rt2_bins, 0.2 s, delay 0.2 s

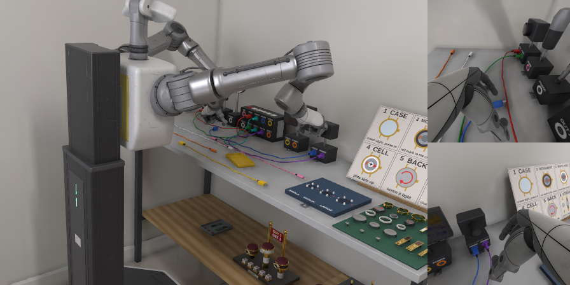R 646 -280 146, 40 42 -81, 71 -70 0, 22, tips 15 24 122, 17 77 124, 7 47 80, -11 44 71. L 637 259 41, 59 1 -81, 21 -97 14, 34, tips 14 -16 126, 16 -85 126, 7 -47 80, -11 -43 71. Base. Camera -718 -1358 655, 60 73 -32, 78 -62 6

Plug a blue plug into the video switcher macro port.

0 128 128 128 128 128 128 201 128 128 128 128 128 128 128 128 128 128 128 128 129 125 129 135 129 128 170 128 128 128 128 128 128 128 128 128 128 128 128 128 128 128
